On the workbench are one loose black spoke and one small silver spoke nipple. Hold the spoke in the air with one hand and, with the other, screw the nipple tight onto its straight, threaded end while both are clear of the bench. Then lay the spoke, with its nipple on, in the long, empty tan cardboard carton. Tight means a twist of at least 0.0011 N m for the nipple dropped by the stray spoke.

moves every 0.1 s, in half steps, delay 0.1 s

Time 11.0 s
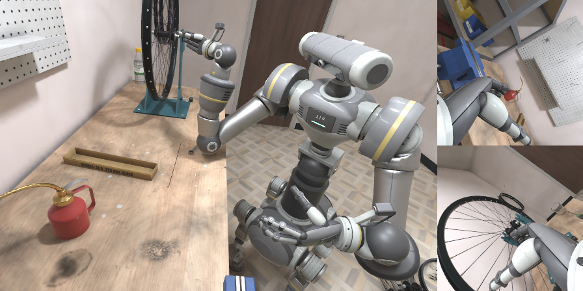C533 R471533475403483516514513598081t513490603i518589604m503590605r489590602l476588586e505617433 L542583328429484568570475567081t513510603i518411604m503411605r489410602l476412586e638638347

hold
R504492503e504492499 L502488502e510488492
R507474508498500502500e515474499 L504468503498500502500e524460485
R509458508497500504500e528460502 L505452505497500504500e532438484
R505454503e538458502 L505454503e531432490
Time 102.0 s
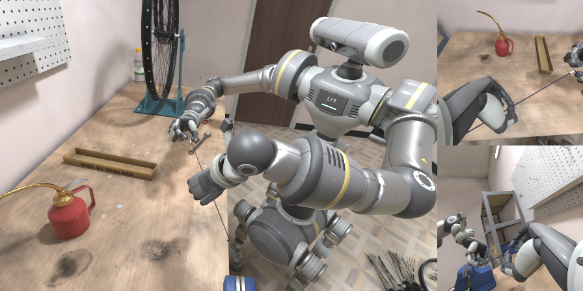C533 R491584378539525411426451454005t514527590i515552592m505536561r492535554l482533549e507587504 L506593348519574564585455526000t514467590i516457591m506463557r492466551l482466547e595566328

R498500498495498515500r500499501
R500498500489494522500
R500498502489492524500
R500500502491492525500
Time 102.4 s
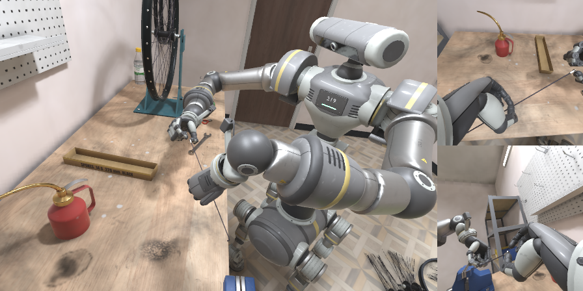C533 R491583378538525411434440455005t514527590i515552592m505536562r492534556l482533550e504582503 L506593348519574564585455526000t514467590i516457591m506463557r492466551l482466547e595566328

R500500500491492525500
R500500500491492525500
R500500498488492528500
R500498498479488551500
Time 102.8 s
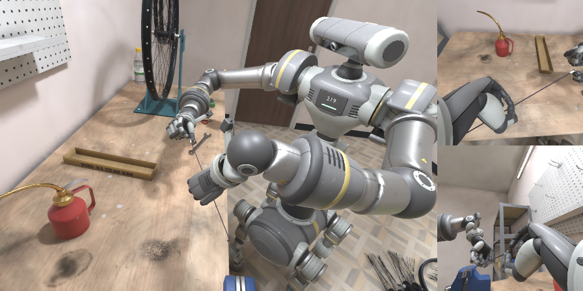C533 R491583378539525411450425457005t514527590i515552592m505536562r492534556l482533550e502579501 L506593348519574564585455526000t514467590i516457591m506463557r492466551l482466547e595566328

R500496500469480577500
R500498500464474593500
R502500500463472597500
R504500499463472597500e478498440
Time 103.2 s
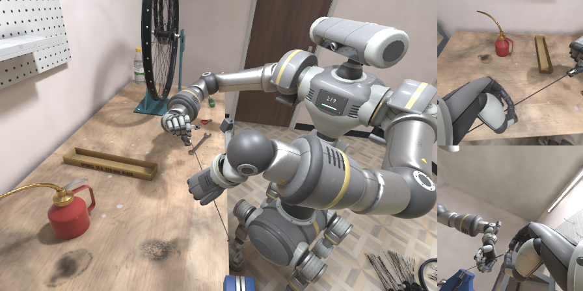C533 R491583378538525411509403476005t514527590i515552592m505536562r492534556l482533550e499581493 L506593348519574564585455526000t514467590i516457591m506463557r492466551l482466547e595566328

R504500501462472594500
R502498500462472594500
R502500500463472597500
R504500501463472597500
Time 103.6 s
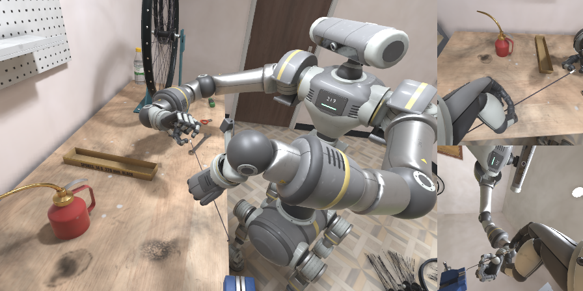C533 R492583378538525411574433512005t514527590i515552592m505536562r492534556l482533550e495580481 L506593348519574564585455526000t514467590i516457591m506463557r492466551l482466547e595566328

R504500501464472595500
R502500500464474595500e489464485
R502500500461474596500
R502500502461472596500
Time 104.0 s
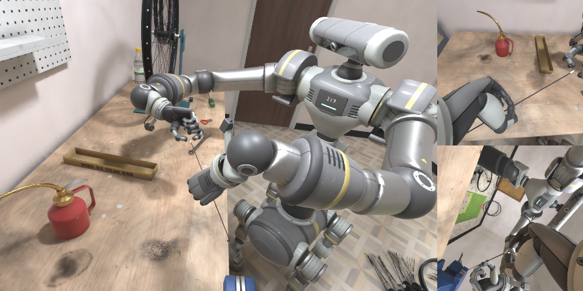C533 R492583378538526411591506540005t514527590i515552592m505536562r492534556l482533550e492574474 L506593348519574564585455526000t514467590i516457591m506463557r492466551l482466547e595566328

R502502502463472597500
R500504502463474597500
R500502502462474594500
R500502502462474594500
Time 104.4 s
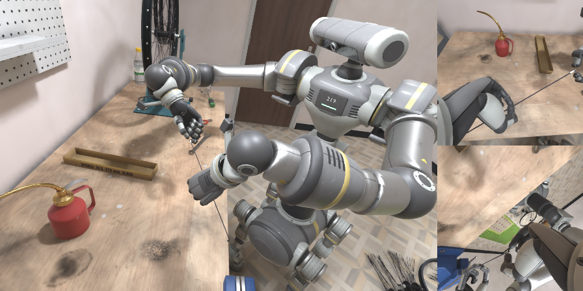C533 R492583379538525411550575543005t514527590i515552592m505536562r492534556l482533550e492568478 L506593348519574564585455526000t514467590i516457591m506463557r492466551l482466547e595566328

R498502500461474596500e510484549
R498502500463474597500
R498502502464474595500
R498504502462474594500
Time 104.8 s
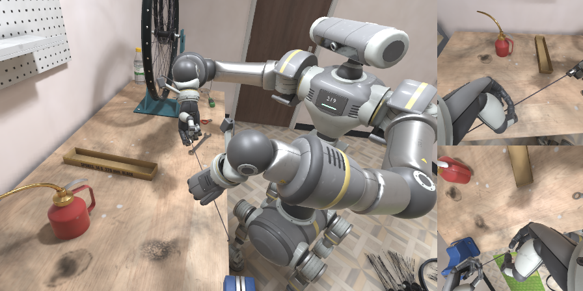C533 R492584379538525411477596518005t514527590i515552592m505536562r492534556l482533550e494565488 L506593348519574564585455526000t514467590i516457591m506463557r492466551l482466547e595566328

R496502499461474596500
R496500499464474595500
R496498499465474591500
R498498500466476585500
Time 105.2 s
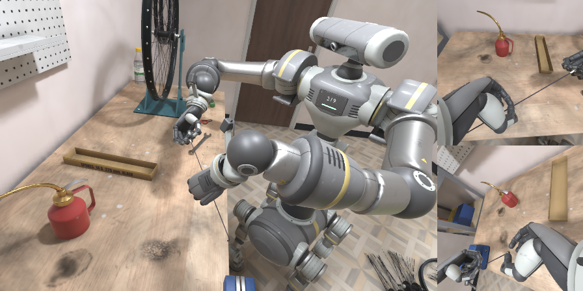C533 R492584379538526411419556482005t514527590i515552592m505536562r492534556l482533550e498566499 L506593348519574564585455526000t514467590i516457591m506463557r492466551l482466547e595566328

R498498498467478577500
R498500498472482566500
R498500500484490539500
R500500502
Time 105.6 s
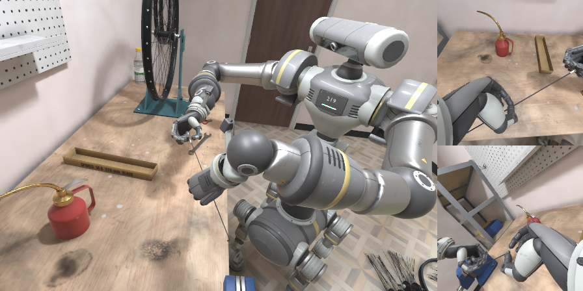C533 R492584378538525411408502461005t514527590i515552592m505536562r492534556l482533550e501571504 L506593348519574564585455526000t514467590i516457591m506463557r492466551l482466547e595566328

R500498500498500502500
hold
R498500500500500500500
hold
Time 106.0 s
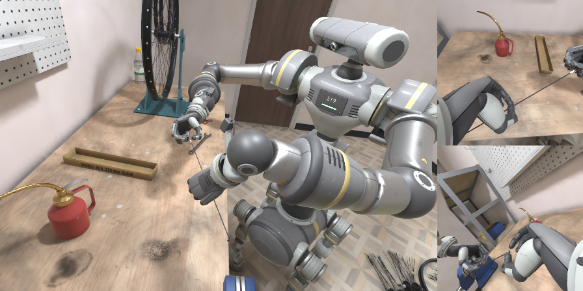C533 R492584378538525411408499460005t514527590i515552592m505536562r492534556l482533550e502572505 L506593348519574564585455526000t514467590i516457591m506463557r492466551l482466547e595566328

Rt500501501i500498500
R500500500t501505500i501495500
Ri501495500e502510500
R500502500t500504500i501494500
Rt500503500i501495499
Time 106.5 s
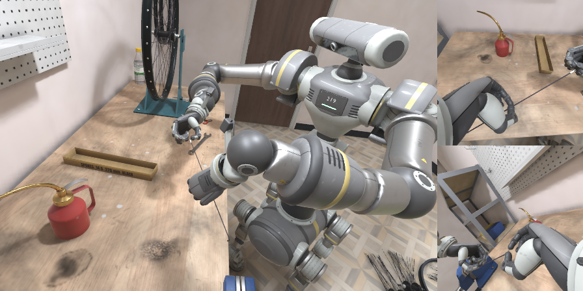C533 R491584378538525411408499460000t515530590i516548592m505536562r492534556l482533550e502573505 L506593348519574564585455526000t514467590i516457591m506463557r492466551l482466547e595566328

Ri500496499
Rt500500498i500498498r500500499
Rt500501498m500500498r500500498l500500498
Rm500500497r500500497
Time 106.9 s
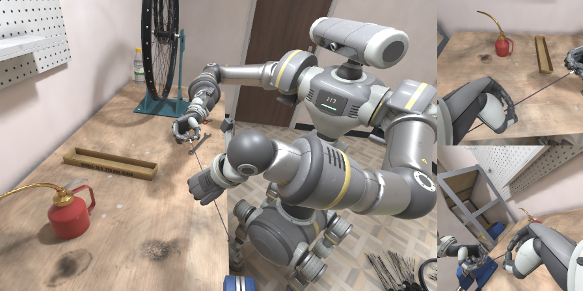C533 R491584379538525411408499460000t515531591i516545592m505536562r492534555l482533550e502574505 L506593348519574564585455526000t514467590i516457591m506463557r492466551l482466547e595566328

Rl501500498
Rm500500498r500500498l501501498
hold
hold
hold
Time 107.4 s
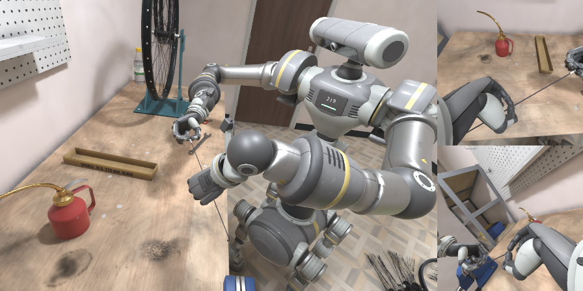C533 R491584378538525411408499460000t515530590i516545591m505536558r492534552l482534547e502574505 L506593348519574564585455526000t514467590i516457591m506463557r492466551l482466547e595566328

Rm500500499r500501499
hold
R500500500503502496500
R500500500512508474500
R500500500519514449500
R500500500526518436500
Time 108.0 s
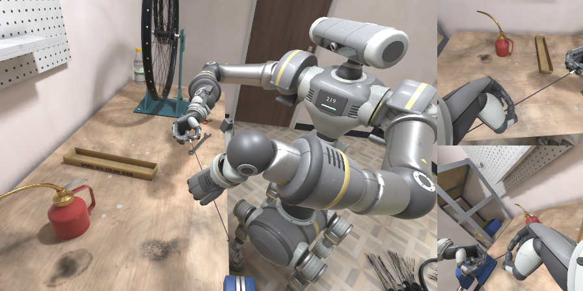C533 R491584378538525411408514465000t515530590i516545591m505536558r492535551l482534547e501572504 L506593348519574564585455526000t514467590i516457591m506463557r492466551l482466547e595566328

R500502500533522423500
R502502500537524410500
R504500501539526404500
R506498501539526404500
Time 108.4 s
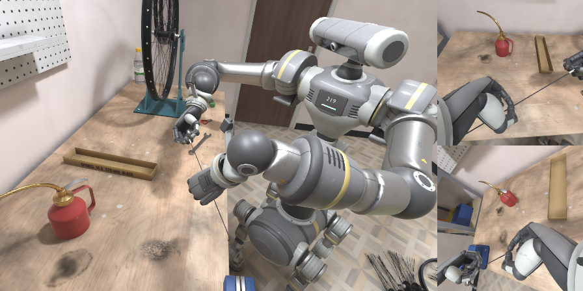C533 R491584378538525411432572491000t515531590i516545591m505536558r492535551l482534547e498568499 L506593348519574564585455526000t514467590i516457591m506463557r492466551l482466547e595566328

R504498501539526404500
R502498500539526404500
R502498500539526404500
R502498500539526404500
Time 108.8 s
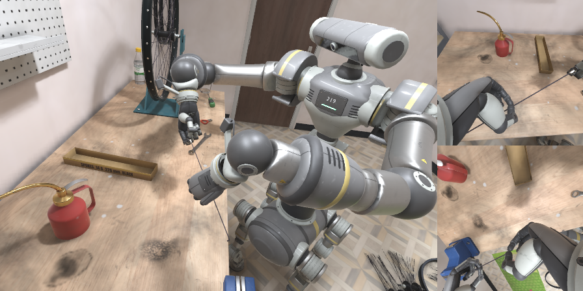C533 R492584379538525411499596527000t515530590i516545591m505536558r492535551l482534547e494569487 L506593348519574564585455526000t514467590i516457591m506463557r492466551l482466547e595566328

R502498500539526404500
R502498500538528406500
R500498500538528406500
R500498500537526403500
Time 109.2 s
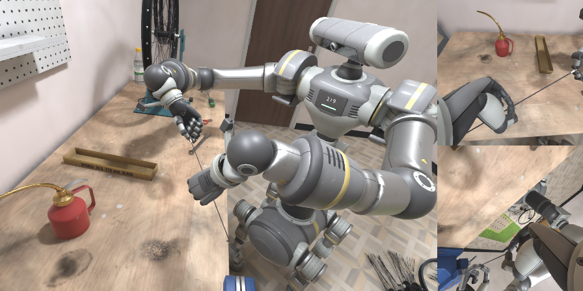C533 R492583379537526411567558545000t515530590i516545591m505536558r492535551l482534547e492571477 L506593348519574564585455526000t514467590i516457591m506463557r492466551l482466547e595566328

R498500498537526403500e503520486
R498500498538526406500
R498498500538528406500
R498498500539528404500
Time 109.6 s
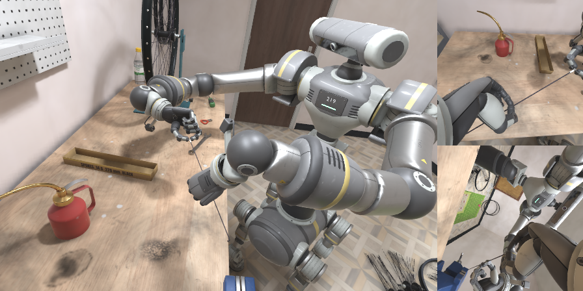C533 R492583378538526411592483535000t515531590i516545591m505536558r492535551l482534547e493576473 L506593348519574564585455526000t514467590i516457591m506463557r492466551l482466547e595566328

R498500500537526403500
R498500500536526405500
R498500500538528406500
R500500500537528403500
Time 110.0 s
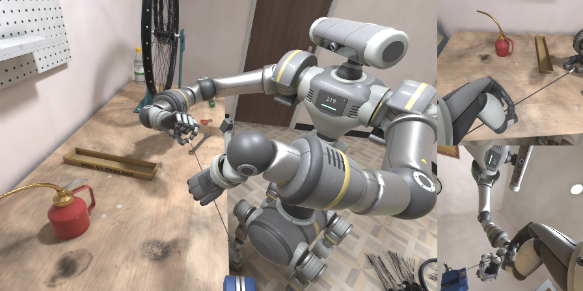C533 R491583378538526411559419501000t515530590i516545591m505536558r492535551l482534547e496583480 L506593348519574564585455526000t514467590i516457591m506463557r492466551l482466547e595566328

R500500502537528403500
R498502500538526406500
R498502500536528405500e519486555
R498502500535528409500
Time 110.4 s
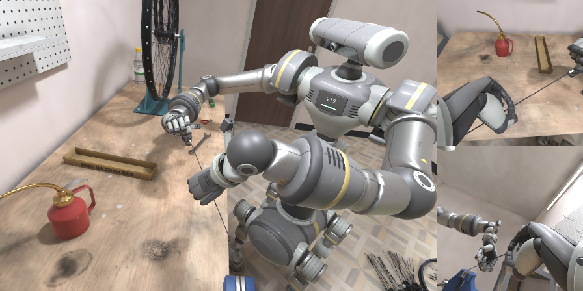C533 R491583378539525411487406467000t515531590i516545591m505536558r492535551l482534547e500584494 L506593348519574564585455526000t514467590i516457591m506463557r492466551l482466547e595566328

R500502502530520427500
R500502500521514447500
R498502500517514457500
R498500500517514459500t501502499i500499500
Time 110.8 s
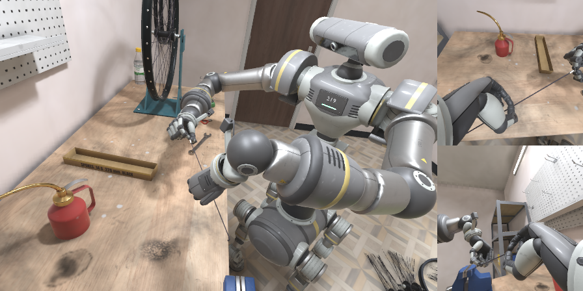C533 R491584378539525411439435455000t515531590i516545591m505536558r492535551l482534547e503582502 L506593348519574564585455526000t514467590i516457591m506463557r492466551l482466547e595566328

R500500500513510468500
R500502502
hold
R498498500500500500500
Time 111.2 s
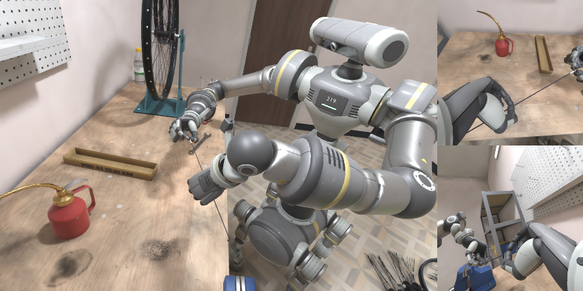C533 R491584378538525411426451454000t515530590i516545592m505536558r492535551l482534547e508591503 L506593348519574564585455526000t514467590i516457591m506463557r492466551l482466547e595566328

hold
R500500500
hold
Rt500500499i500499500
Rt500499500i500501500
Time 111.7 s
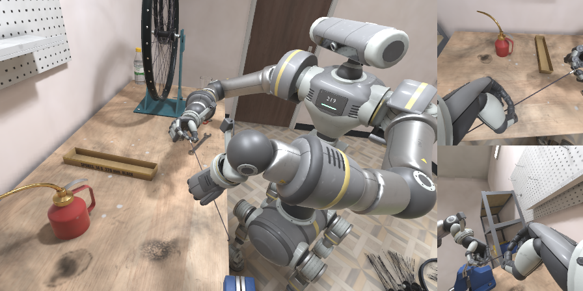C533 R491584378538525411426451454000t515530590i516545592m505536558r492535551l482534547e508591503 L506593348519574564585455526000t514467590i516457591m506463557r492466551l482466547e595566328

hold
Rt500499500i500502500
Rt500496500i499506500m500500502r500500501l500500501
Ri499506500r500499502
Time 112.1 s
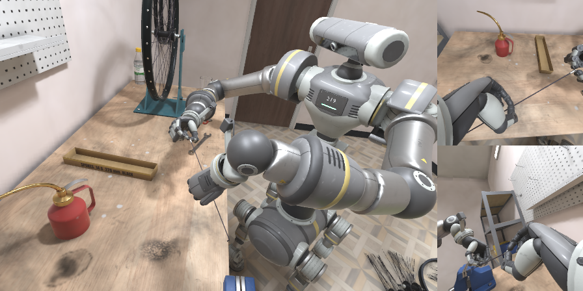C533 R491584378538525411426451454000t515529590i516546592m505536558r492535551l482534547e508591503 L506593348519574564585455526000t514467590i516457591m506463557r492466551l482466547e595566328

Rt499498500r500499503
Rm500500502l500500501
Rr500500502l500500501
Rm500500502l500500501
Rt500500501m500500502l500500501
R500500498496498509500r500500501
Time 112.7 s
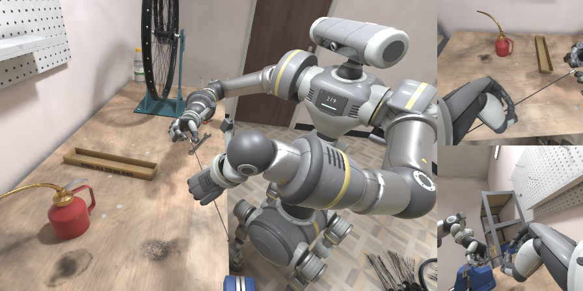C533 R491584378538525411426451454005t514527590i515552592m506536561r492534555l482534548e508591503 L506593348519574564585455526000t514467590i516457591m506463557r492466551l482466547e595566328

R500498498488492526500l500500501e474452499
R498498500484490537500
R498500502485488542500
R500500502482488545500l500499501
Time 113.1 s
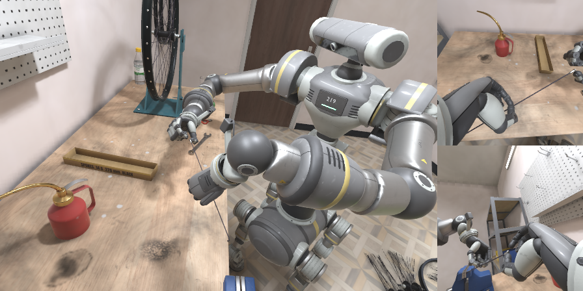C533 R491583378538525411438436456005t514527591i515552592m506536562r492534556l482534549e504584503 L506593348519574564585455526000t514467590i516457591m506463557r492466551l482466547e595566328

R500498500475482562500
R502498498468476583500
R502498498464472595500
R502500500461472596500
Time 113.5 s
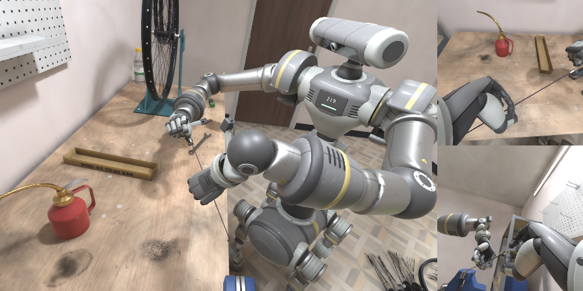C533 R491583378538525411482408466005t514527591i515552592m506536562r492534556l482533550e501583496 L506593348519574564585455526000t514467590i516457591m506463557r492466551l482466547e595566327

R504500501462472594500
R504500501464472595500
R502498500463472597500
R502498500461472596500e482474451
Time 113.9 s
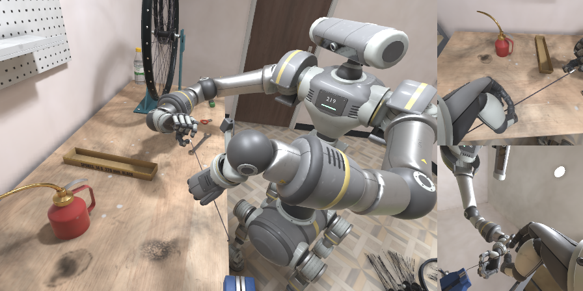C533 R492583378538526411555416499005t514527591i515552592m506536562r492534556l482533550e497584483 L506593348519574564585455526000t514467590i516457591m506463557r492466551l482466547e595566327

R504500501462472594500
R504500501464474595500
R504502501463474597500
R502500502461472596500
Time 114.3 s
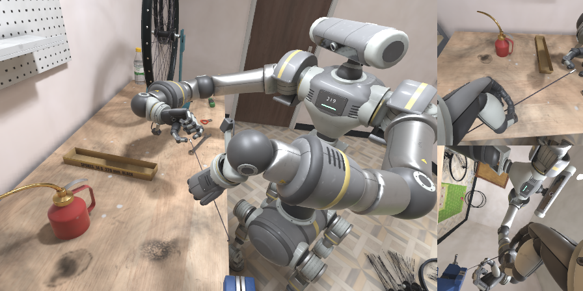C533 R492583378538526411592478533005t514527591i515552592m506536562r492534556l482533550e493578474 L506593348519574564585455526000t514467590i516457591m506463557r492466551l482466547e595566328

R500500502462472594500
R500502500463474597500
R500504500463474597500
R500502502462474594500e502476539
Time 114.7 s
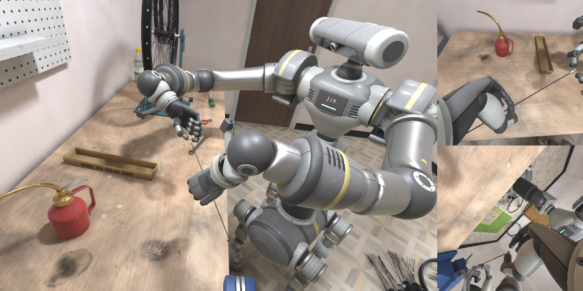C533 R492583378538526411570555546005t514527591i515552592m506536562r492534556l482533550e492572475 L506593348519574564585455526000t514467590i516457591m506463557r492466551l482466547e595566328

R500502502462474594500
R500502502461474596500
R500502500461472596500
R498502500463474597500
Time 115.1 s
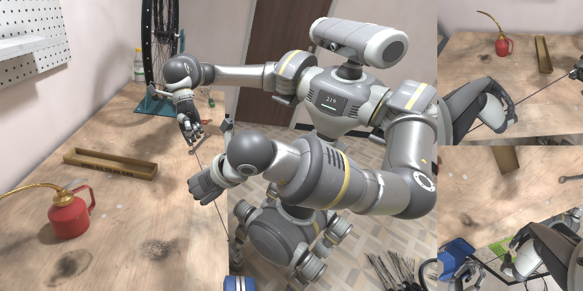C533 R492584379538525411504596529005t514527591i515552592m506536562r492534556l482533550e493569485 L506593348519574564585455526000t514467590i516457591m506463557r492466551l482466547e595566328

R496502499464474595500
R496502499462474594500
R496502499461474596500
R496500501462474594500
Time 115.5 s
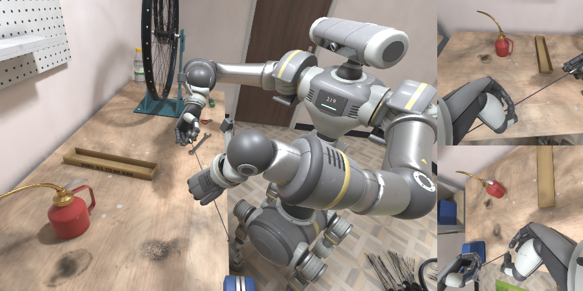C533 R492584378538525411435576494005t514527591i515552592m506536562r492534556l482533550e497569497 L506593348519574564585455526000t514467590i516457591m506463557r492466551l482466547e595566328

R498498500465476587500
R498498500467478579500
R498498498475482562500
R500500500487490532500
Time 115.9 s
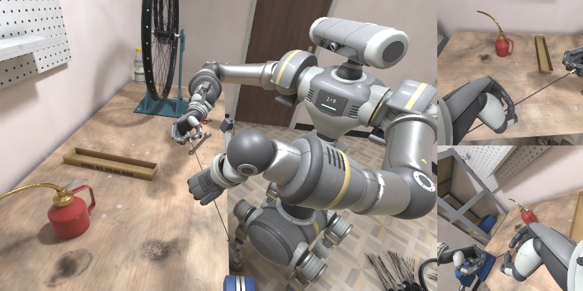C533 R491584378538525411408514464005t514527591i515552592m506536562r492534556l482533550e501572504 L506593348519574564585455526000t514467590i516457591m506463557r492466551l482466547e595566327

hold
hold
Rt500501500i500499500
R500498498t500504500i500495500
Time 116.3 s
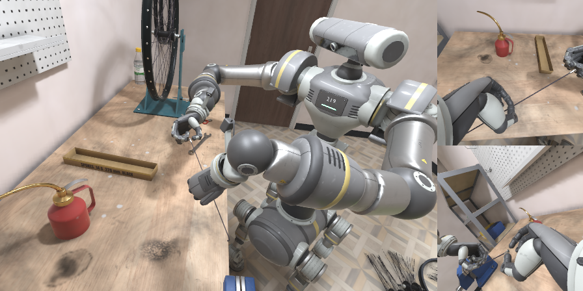C533 R492584378539525411408499460005t514527591i515552592m506536562r492534556l482533550e502574505 L506593348519574564585455526000t514467590i516457591m506463557r492466551l482466547e595566327

Rt500505500
Ri500495500
Rt500503500i501495500
Rt500503500i501495500
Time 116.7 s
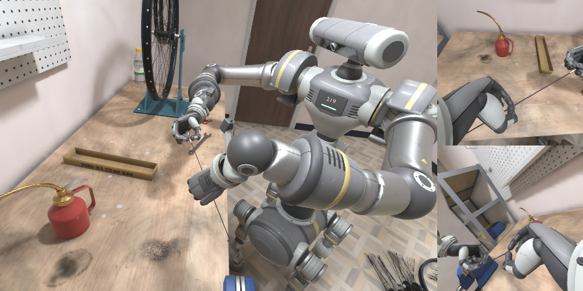C533 R492584378539525411408499460000t514531591i515547592m506536562r492534556l482533550e502574505 L506593348519574564585455526000t514467590i516457591m506463557r492466551l482466547e595566327

Rt500500499i500499499
Rt501501498i500499498m500500498r500500498l501500498
Rt501503498i501497498m500500497
R498500500501502496500i501496499r500500497l501500498
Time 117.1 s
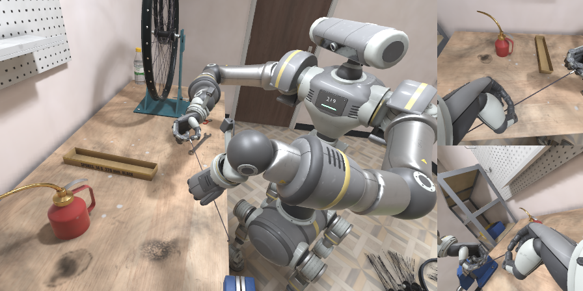C533 R492584378539525411408499460000t515531590i516546592m506536561r492534555l482533549e502574505 L506593348519574564585455526000t514467590i516457591m506463557r492466551l482466547e595566327

R498500500510510471500m500500498l500500498
R500500500521516447500m500500498r500500498
R502500500528518434500r500501498l500501499
R502502500533522419500
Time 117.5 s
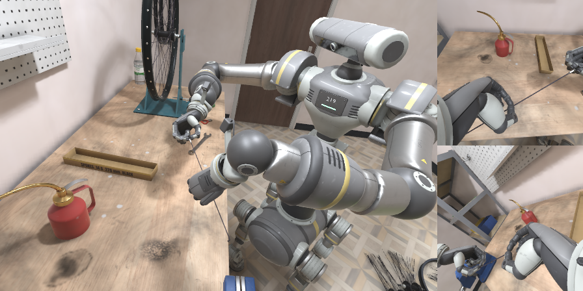C533 R491584378538525411409528470000t515531591i516545592m506536558r492534552l482533547e501571503 L506593348519574564585455526000t514467590i516457591m506463557r492466551l482466547e595566327

R504502501536526407500
R504500499539526404500
R504500499539526404500
R504498501539526404500
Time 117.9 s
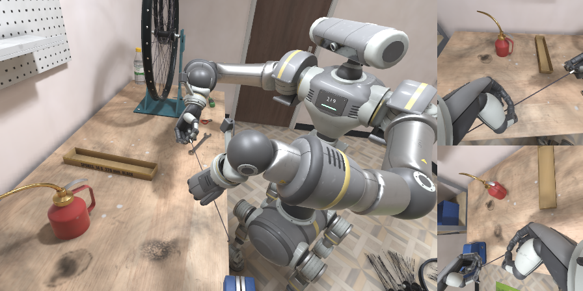C533 R492584378537525411447585502000t515531591i516545592m506536558r492535551l482534547e496569495 L506593348519574564585455526000t514467590i516457591m506463557r492466551l482466547e595566327

R502498500539526404500
R502498498539526404500
R502498498539526404500
R502498498538526406500
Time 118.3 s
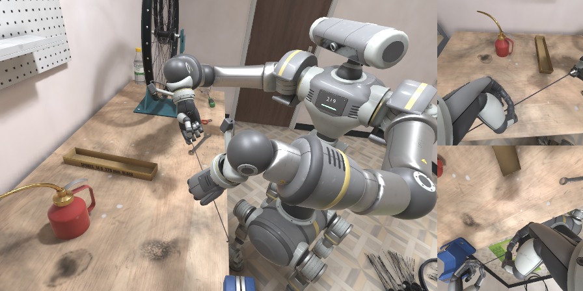C533 R492583378538525411520592535000t515531591i516545592m506536558r492535551l482534547e493570483 L506593348519574564585455526000t514467590i516457591m506463557r492466551l482466547e595566327

R500498498538526406500
R500500500537528403500e498514469
R500500500537528403500
R500498500538526406500
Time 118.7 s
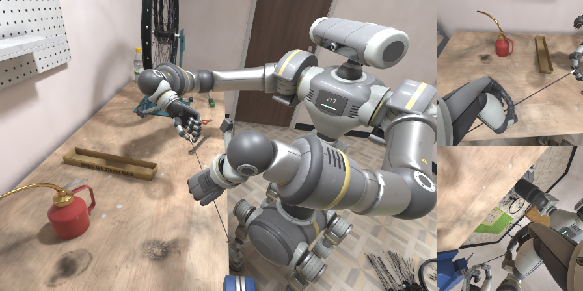C533 R492583378537526411580539545000t515531591i516545592m506536558r492535551l482534547e492573475 L506593348519574564585455526000t514467590i516457591m506463557r492466551l482466547e595566328

R498500498538526406500
R496500497537528403500
R498498500537528403500
R500498500539526404500
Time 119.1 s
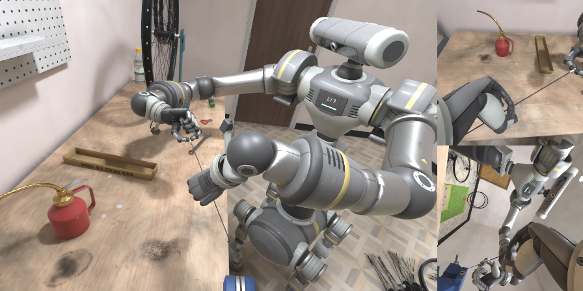C533 R492583378538526411589462527000t515531591i516545592m506536558r492535551l482534547e494580474 L506593348519574564585455526000t514467590i516457591m506463557r492466551l482466547e595566328

R500500498538526406500
R498502498536528405500e517512557
R498502500537528403500
R498502502537528403500
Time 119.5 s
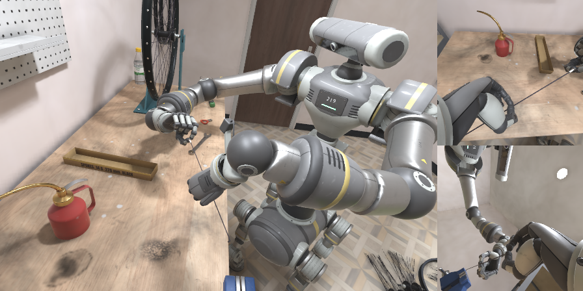C533 R492583378538526411541409491000t515531591i516545592m506536558r492535551l482534547e497584484 L506593348519574564585455526000t514467590i516457591m506463557r492466551l482466547e595566328

R498500500536528405500
R498500500538526406500
R498502500535526409500
R500504500530522425500
